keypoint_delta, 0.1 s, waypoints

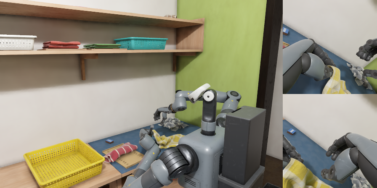R 116 472 1357, -27 93 24, -63 -35 69, 34, tips 17 21 123, 26 72 124, 6 72 124, -15 72 121. L 61 538 1315, 61 24 76, 78 3 -63, 0, tips 16 -38 125, 24 -51 125, 6 -50 126, -13 -47 121. Base. Camera 663, 0 20 98, 100 2 0

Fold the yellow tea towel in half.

R540491534486498491494502487t500499500i500501500m500500500r500500500 L495426483484546492484543492t502479492i499512495m500507496r499500500 B500500500
